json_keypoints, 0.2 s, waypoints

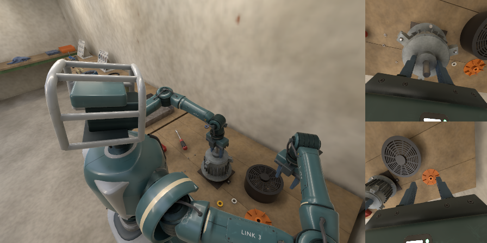R 476 -361 253, 0 1 -100, -16 -99 -1, 50. L 446 -40 178, 1 -1 -100, 0 -100 1, 50. Base. Camera -29 -423 869, 46 64 -61, 76 -64 -10
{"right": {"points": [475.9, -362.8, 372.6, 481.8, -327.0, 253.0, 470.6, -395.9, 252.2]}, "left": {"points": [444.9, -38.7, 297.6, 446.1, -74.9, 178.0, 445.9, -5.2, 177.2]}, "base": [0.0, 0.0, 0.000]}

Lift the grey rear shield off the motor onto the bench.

{"left": {"points": [445.0, -38.8, 312.6, 446.1, -70.0, 192.9, 445.9, -10.1, 192.3]}}
